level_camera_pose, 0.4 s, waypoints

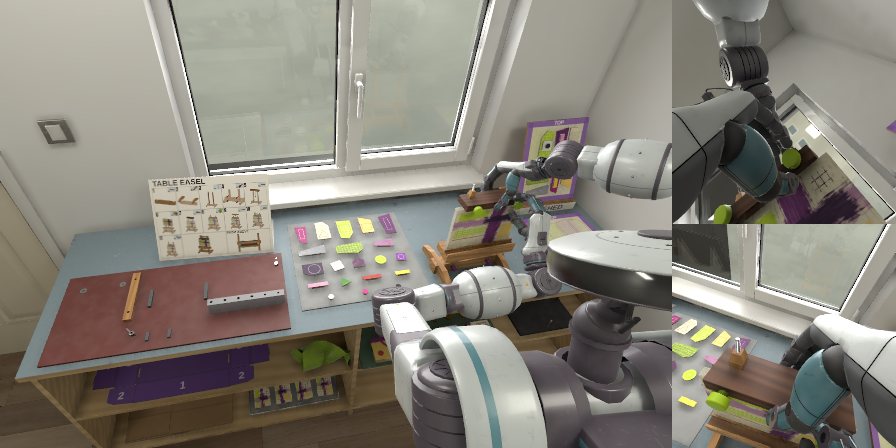R 518 789 1028, -33 94 -8, -23 0 97, 54, tips 20 15 153, 29 88 155, 6 89 154. L 587 791 979, -24 9 97, -15 98 -13, 36, tips 21 -29 153, 34 -86 154, 9 -85 154. Base. Camera 1112, 1 67 75, 100 -2 0
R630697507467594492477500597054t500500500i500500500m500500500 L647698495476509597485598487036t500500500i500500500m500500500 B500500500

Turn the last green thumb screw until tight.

R630697507467594492477500597039t504534494i500479495m501487496 L645701494476509597485598487036
